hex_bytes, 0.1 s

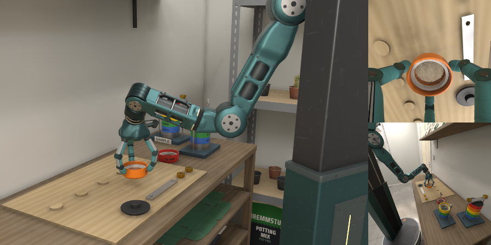R -148 434 1136, 0 100 0, 34 0 -94, 75, tips 0 -46 152, 40 23 152, -40 23 152. Base. Camera 509, 0 25 97, 100 -2 0

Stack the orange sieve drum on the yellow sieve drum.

8BC7587538007FB82E977800800800800800800800800800800800800
